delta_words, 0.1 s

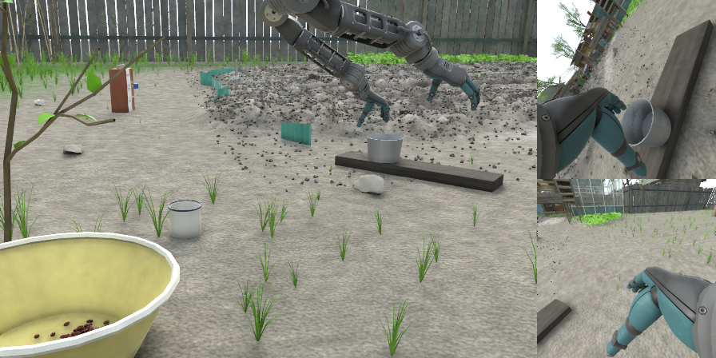R 498 162 1433, 25 83 49, 88 1 -47, 96, tips 15 -12 123, 21 106 124, 4 106 125, -13 107 122. L 397 309 1978, -1 93 36, -93 12 -36, 96, tips 15 12 123, 21 -104 124, 4 -106 125, -12 -105 122. Base. Camera 509, 0 26 96, 100 -1 0

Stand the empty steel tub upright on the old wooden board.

R right 0 L left 10 up 37 near 8 tipaway 0t500500500i500499499m500499500r500498500 B500500500
